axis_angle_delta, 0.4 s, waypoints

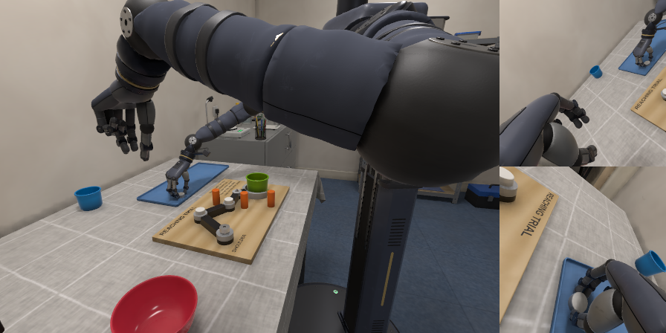R 596 -257 756, 0 0 -100, 64 77 0, 25, tips 15 25 124, 24 64 125, 6 65 125, -10 40 63, -21 39 57. L 520 241 1075, 10 -9 -99, -76 64 -14, 35, tips 15 -21 125, 24 -72 126, 6 -72 126, -10 -40 66, -21 -39 60. Base. Camera 320 685 1185, -2 -95 -32, -100 2 -2

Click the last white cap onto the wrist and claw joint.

right position: 0.0 0.0 0.8; gripper: 1.0; thumb: 0.2 1.6 -0.4; index: -0.2 -0.9 -0.3; middle: 0.0 -0.8 -0.3; ring: 0.0 0.0 -0.5; little: 0.0 0.1 -0.4
left position: 0.0 0.0 0.0; thumb: 0.0 0.1 0.0; index: 0.0 0.0 0.0; middle: 0.0 0.0 0.0; ring: 0.0 -0.1 0.0; little: 0.0 0.0 0.0
base: 0.0 0.0 0.0
